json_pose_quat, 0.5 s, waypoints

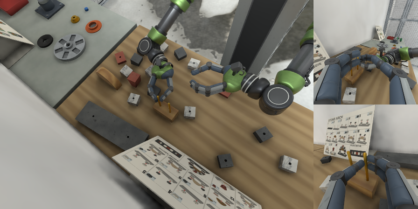R 530 -94 94, 83 55 -9, 55 -84 0, 4, tips 0 -11 146, 12 11 147, -12 11 147. L 436 1 205, 55 -83 -9, -83 -55 0, 25, tips 0 22 146, 12 -21 147, -12 -21 147. Base. Camera 721 174 739, -23 -36 -91, -66 74 -13
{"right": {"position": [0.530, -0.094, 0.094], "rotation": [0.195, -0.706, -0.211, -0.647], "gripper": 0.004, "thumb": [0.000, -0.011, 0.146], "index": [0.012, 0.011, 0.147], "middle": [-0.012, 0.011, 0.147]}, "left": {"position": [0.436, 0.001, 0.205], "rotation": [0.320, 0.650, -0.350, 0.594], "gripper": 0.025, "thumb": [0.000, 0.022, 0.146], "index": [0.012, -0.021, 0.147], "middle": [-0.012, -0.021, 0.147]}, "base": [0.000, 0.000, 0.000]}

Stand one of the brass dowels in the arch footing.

{"right": {"position": [0.529, -0.118, 0.181], "gripper": 0.000, "thumb": [0.000, -0.006, 0.144], "index": [0.012, 0.006, 0.146], "middle": [-0.012, 0.006, 0.146]}, "left": {"gripper": 0.026}}
